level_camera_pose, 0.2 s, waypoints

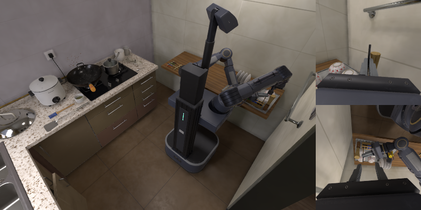R 709 734 848, 27 84 47, -87 0 49, 40. L 805 897 949, 98 0 -18, -18 0 -98, 4. Base. Camera 1782, -2 72 70, 100 3 0
R677684462527584547413500549040 L701724487598500482482500402004 B500500500

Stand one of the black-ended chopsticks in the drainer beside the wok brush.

L701725487598500482482500402019
